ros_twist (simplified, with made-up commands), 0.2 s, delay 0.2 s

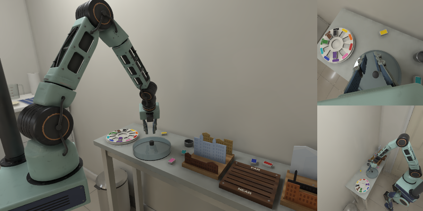R 482 269 90, 21 45 -87, 91 -42 0, 26. Base. Camera 59 -591 504, 47 84 -28, 87 -50 -4

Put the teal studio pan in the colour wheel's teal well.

twist: {linear: {x: 0.093, y: -0.216, z: 0.010}, angular: {x: 0.07, y: -0.03, z: -0.42}}
gripper: {position: 0.026}
cmd_vel: {linear: {x: 0.000, y: 0.000}, angular: {z: 0.00}}
